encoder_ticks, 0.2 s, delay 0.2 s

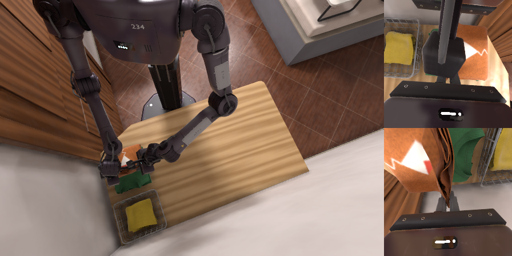R joints 22 5 -37 68 27 -83 -109, 556 -150 142, 19 -29 -94, 90 44 4, 7. L joints 30 21 -58 78 -40 -31 34, 497 -30 140, 27 -47 -84, -90 -44 -5, 8. Torso joints 940. Base. Camera 545 227 1159, -26 -2 -96, -11 99 1
2298,2107,1626,2823,2358,1108,808,7,2389,2292,1390,2937,1593,1700,2436,8,940,0,0,2048

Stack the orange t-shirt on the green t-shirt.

2344,2062,1637,2709,2331,1136,819,5,2407,2268,1398,2851,1577,1754,2417,5,940,0,0,2048
